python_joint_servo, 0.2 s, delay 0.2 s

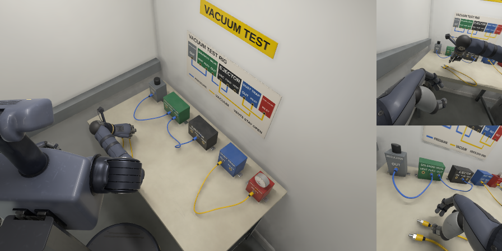R joints 25 -4 -43 76 -32 -100 120, 552 -73 74, 35 1 -94, 22 -97 7, 26, tips 15 26 124, 24 68 125, 6 67 125, -10 40 66, -22 39 60. L joints -18 19 21 108 85 -79 -22, 350 231 132, -18 -72 -67, -93 35 -13, 26, tips 15 -26 124, 24 -67 125, 6 -67 125, -10 -40 66, -22 -39 60. Torso joints 870. Base. Camera -289 -429 1246, 61 1 -79, 3 -100 1
right.servo_j([0.430, -0.078, -0.753, 1.319, -0.551, -1.752, 2.091])
right.gripper.move(0.026)
right.move_thumb(0.015, 0.026, 0.124)
right.move_index(0.024, 0.068, 0.125)
right.move_middle(0.006, 0.067, 0.125)
right.move_ring(-0.010, 0.040, 0.066)
right.move_little(-0.022, 0.039, 0.060)
left.servo_j([-0.313, 0.339, 0.365, 1.888, 1.479, -1.387, -0.379])
left.gripper.move(0.026)
left.move_thumb(0.015, -0.026, 0.124)
left.move_index(0.024, -0.067, 0.125)
left.move_middle(0.006, -0.067, 0.125)
left.move_ring(-0.010, -0.040, 0.066)
left.move_little(-0.022, -0.039, 0.060)
torso.move(0.870)
base.move(0.000, 0.000, 0.000)

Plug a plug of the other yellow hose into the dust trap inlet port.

right.servo_j([0.614, -0.112, -0.807, 0.984, -0.282, -1.710, 2.029])
right.gripper.move(0.027)
right.move_little(-0.021, 0.039, 0.060)
left.servo_j([-0.315, 0.338, 0.366, 1.888, 1.480, -1.387, -0.383])
left.move_middle(0.007, -0.068, 0.125)
left.move_little(-0.021, -0.039, 0.060)
torso.move(0.871)
